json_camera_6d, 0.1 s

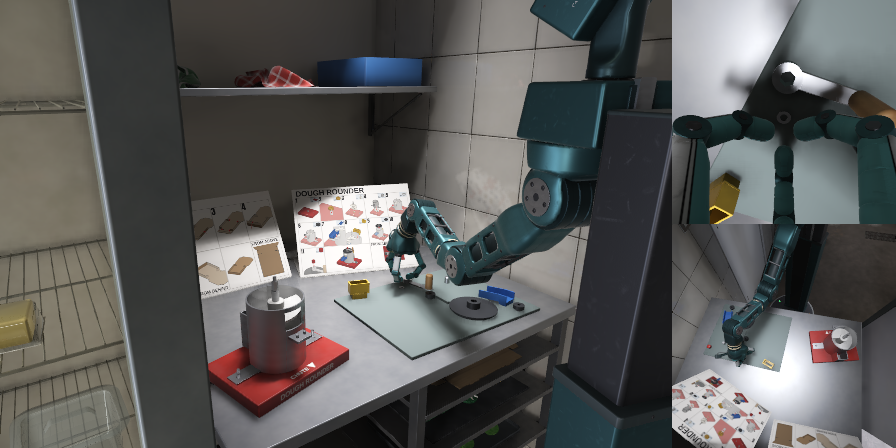R 200 169 1379, 1 96 29, 54 24 -81, 21, tips 0 -19 136, 16 9 137, -16 9 136. Base. Camera 601, -1 -96 -29
{"arm": {"position": [0.200, 0.169, 1.379], "rotation": [0.841, -0.162, 0.516, 0.541, 0.238, -0.807], "gripper": 0.021, "thumb": [0.000, -0.019, 0.136], "index": [0.016, 0.009, 0.137], "middle": [-0.016, 0.009, 0.136]}, "base": [0.000, 0.000, 0.000]}

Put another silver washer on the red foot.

{"arm": {"position": [0.201, 0.184, 1.383], "rotation": [0.841, -0.162, 0.517, 0.541, 0.239, -0.806], "gripper": 0.021, "thumb": [0.000, -0.019, 0.136], "index": [0.016, 0.010, 0.137], "middle": [-0.016, 0.009, 0.136]}, "base": [0.000, 0.000, 0.000]}
